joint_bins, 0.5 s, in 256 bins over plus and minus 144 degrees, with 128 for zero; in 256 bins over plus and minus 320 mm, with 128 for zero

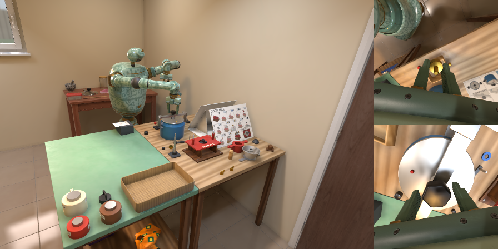R joints 107 19 -102 45 -112 107 -106, 657 -217 205, 0 0 -100, 99 11 0, 62. L joints 122 33 -88 116 152 -116 54, 392 107 312, 0 0 -100, 93 36 0, 24. Torso joints 281. Base. Camera 1428 -1620 782, -38 84 -39, 90 44 6

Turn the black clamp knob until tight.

128 128 128 128 128 128 128 89 128 128 128 128 128 128 128 1 128 128 128 128
